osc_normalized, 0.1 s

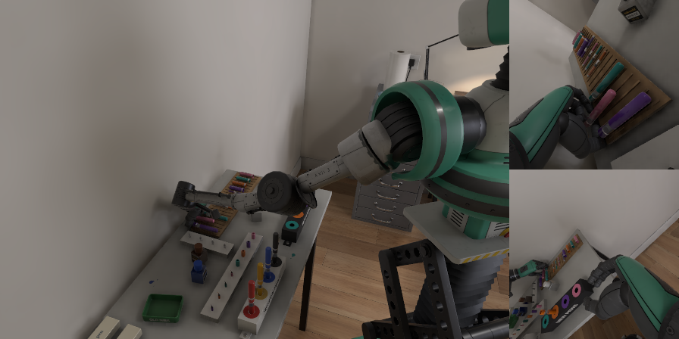R 472 106 104, -42 86 -30, 87 29 -40, 26, tips 15 27 124, 24 67 125, 6 68 125, -10 40 67, -21 39 60. L 461 610 -3, 20 24 -95, -78 62 -1, 12, tips 17 -28 106, 18 -66 107, 6 -43 74, -10 -40 66, -21 -39 59. Base. Camera -564 687 840, 81 -23 -54, -27 -96 0

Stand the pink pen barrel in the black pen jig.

[0.000, 0.000, 0.000, 0.000, 0.000, 0.000, 0.47, 0.000, 0.000, 0.000, 0.000, 0.000, 0.000, 0.000, 0.000, 0.000, 0.000, 0.000, 0.000, 0.000, 0.000, 0.000, 0.001, 0.005, 0.015, 0.000, 0.000, 0.000, 0.73, 0.000, 0.000, 0.000, 0.000, 0.000, 0.000, 0.000, 0.000, 0.000, 0.000, 0.000, 0.000, 0.000, 0.000, 0.000, 0.000, 0.000, 0.000]
